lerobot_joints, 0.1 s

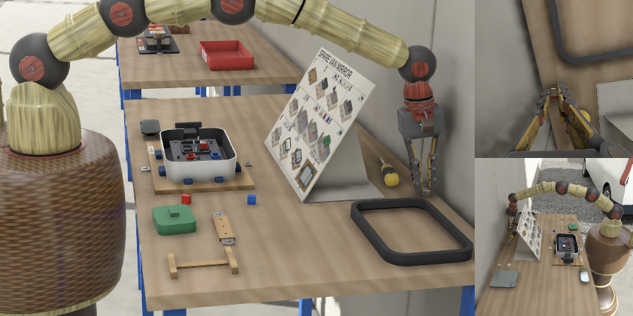R joints 34 59 14 42 2 57 -94, 750 -470 31, 14 -6 -99, -85 51 -15, 15. Torso joints 229. Base. Camera -467 -1617 658, 50 80 -33, 85 -53 1
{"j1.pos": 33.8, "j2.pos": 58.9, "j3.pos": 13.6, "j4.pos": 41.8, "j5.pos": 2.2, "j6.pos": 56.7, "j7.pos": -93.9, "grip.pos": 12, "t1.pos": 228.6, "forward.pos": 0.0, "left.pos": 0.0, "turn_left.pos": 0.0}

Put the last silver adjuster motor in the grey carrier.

{"j1.pos": 33.7, "j2.pos": 58.4, "j3.pos": 13.5, "j4.pos": 42.0, "j5.pos": 2.2, "j6.pos": 57.1, "j7.pos": -93.8, "grip.pos": 5, "t1.pos": 228.6, "forward.pos": 0.2, "left.pos": 0.1, "turn_left.pos": 0.0}
